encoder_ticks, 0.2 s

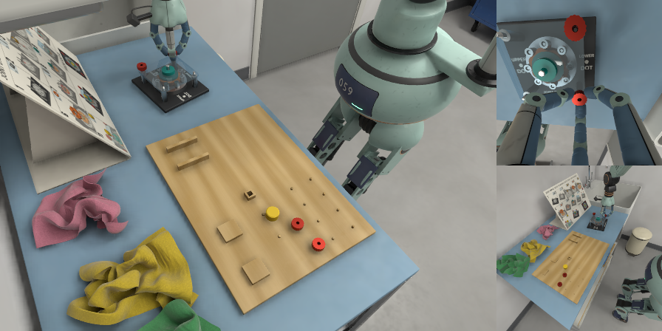R joints 33 40 92 5 42 76, 444 -305 64, 0 0 -100, -39 -92 0, 18, tips 0 -17 146, 16 8 146, -13 10 146. Torso joints 289. Base. Camera 739 479 606, -38 -52 -77, -85 53 6
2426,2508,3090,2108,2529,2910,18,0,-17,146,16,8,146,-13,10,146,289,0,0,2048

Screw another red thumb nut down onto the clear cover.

2425,2507,3090,2108,2531,3059,3,0,-2,139,-8,-1,133,4,-5,134,289,0,0,2048
